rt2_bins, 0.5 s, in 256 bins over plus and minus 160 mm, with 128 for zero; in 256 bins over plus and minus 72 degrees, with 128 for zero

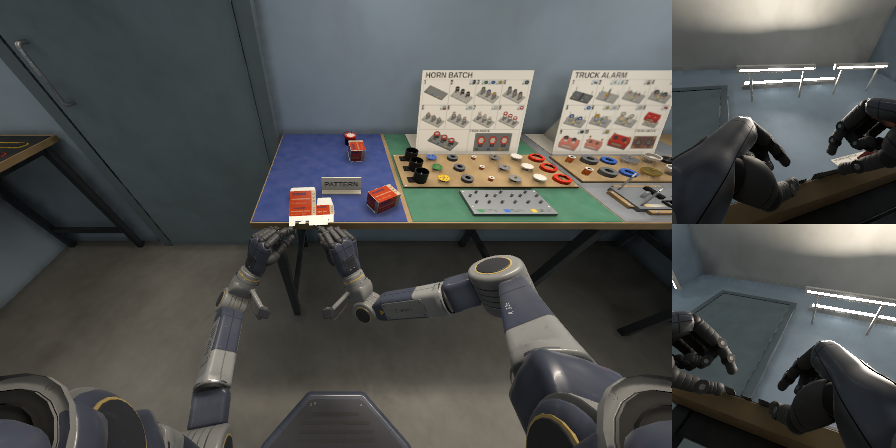R 528 43 3, 83 56 0, 0 0 100, 6, tips 15 32 125, 15 62 125, 6 44 74, -10 41 66, -21 39 60. L 525 129 1, 75 -67 0, 0 0 -100, 7, tips 15 -31 124, 15 -62 126, 7 -44 74, -10 -40 66, -21 -39 59. Base. Head 0 46. Camera 114 0 467, 70 0 -72, 0 -100 0

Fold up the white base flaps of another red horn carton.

0 139 128 128 128 128 128 239 128 128 128 128 128 128 128 128 128 128 128 128 128 128 128 141 129 128 128 128 128 236 128 128 128 128 128 128 128 128 128 128 128 128 128 128 128 128 128 128 128 128
